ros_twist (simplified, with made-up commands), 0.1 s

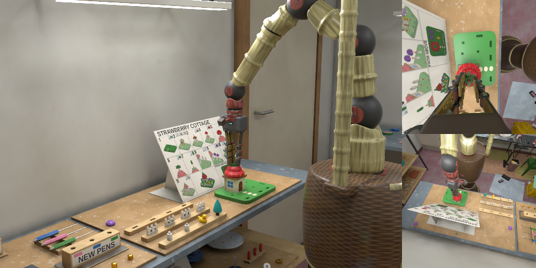R 513 112 153, 0 0 -100, -98 -19 0, 21. Base. Camera -771 1320 645, 76 -61 -21, -63 -78 -1

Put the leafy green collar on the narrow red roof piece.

twist: {linear: {x: 0.000, y: 0.000, z: 0.000}, angular: {x: 0.00, y: 0.00, z: 0.00}}
gripper: {position: 0.031}
cmd_vel: {linear: {x: 0.000, y: 0.000}, angular: {z: 0.00}}
